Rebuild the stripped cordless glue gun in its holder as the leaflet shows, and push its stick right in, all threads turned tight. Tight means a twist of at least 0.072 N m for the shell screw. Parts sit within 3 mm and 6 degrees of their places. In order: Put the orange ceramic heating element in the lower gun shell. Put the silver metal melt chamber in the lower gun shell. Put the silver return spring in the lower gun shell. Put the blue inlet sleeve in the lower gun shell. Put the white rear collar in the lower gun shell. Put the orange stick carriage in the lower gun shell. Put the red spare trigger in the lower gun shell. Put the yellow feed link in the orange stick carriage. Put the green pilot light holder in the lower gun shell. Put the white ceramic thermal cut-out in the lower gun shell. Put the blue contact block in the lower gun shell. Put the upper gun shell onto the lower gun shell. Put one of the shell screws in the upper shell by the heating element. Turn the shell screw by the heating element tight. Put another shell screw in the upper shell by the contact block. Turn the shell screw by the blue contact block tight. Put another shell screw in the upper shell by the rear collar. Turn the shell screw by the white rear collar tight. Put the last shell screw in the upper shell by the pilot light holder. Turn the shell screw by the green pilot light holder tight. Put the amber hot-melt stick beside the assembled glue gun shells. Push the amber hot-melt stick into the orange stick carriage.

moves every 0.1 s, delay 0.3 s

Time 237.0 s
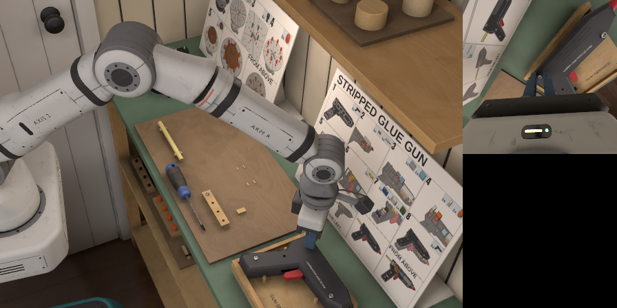C544 R541744437500600500466500406008e459641447

R500500500500544500500
R500500500500557500500
R500500500500559500500
R500500500500560500500
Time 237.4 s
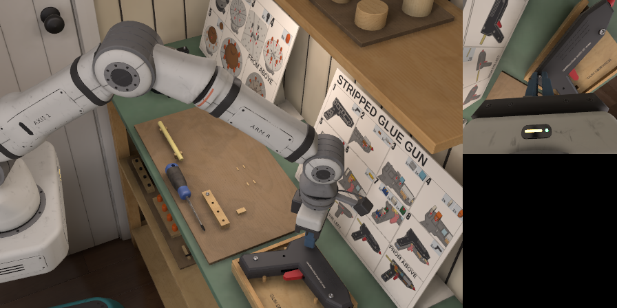C544 R540744437500600500448500414008e459641447

R500500500499560500500
R500500500499560500500
R500500500500559500500
R500500500500559500500
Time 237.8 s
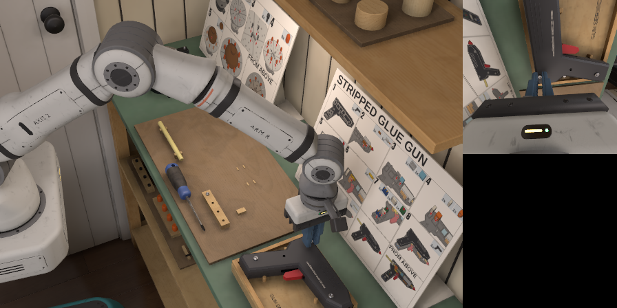C544 R540744437500600500402500480008e459641447

R500500500500560500500
R500500500500560500500
R500500500500560500500
R500500500500559500500
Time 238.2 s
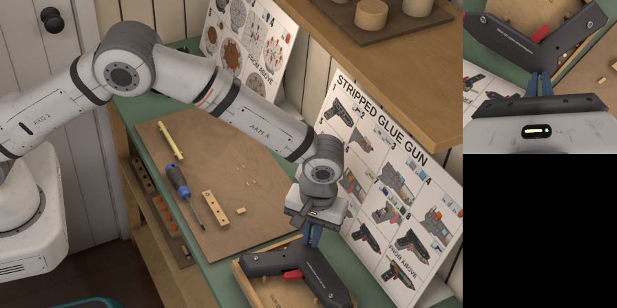C544 R540744437500600500426500567008e459641447

R500500500500559500500
R500500500500560500500
R500500500500560500500
R500500500499560500500
